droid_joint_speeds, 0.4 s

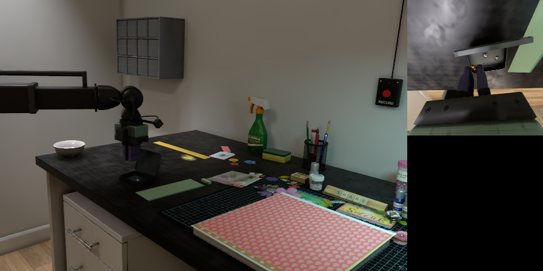R joints 27 132 139 -1 -90 -37, 646 -310 74, 0 -1 -100, 17 -98 1, 11. Torso joints 537. Base. Camera 43 -1263 408, 67 71 -23, 73 -68 4

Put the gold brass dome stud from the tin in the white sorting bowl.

[-0.32, -0.107, -0.108, -0.03, 0.59, 0.41, 0.90, 0.001, 0.000, 0.000, 0.000]
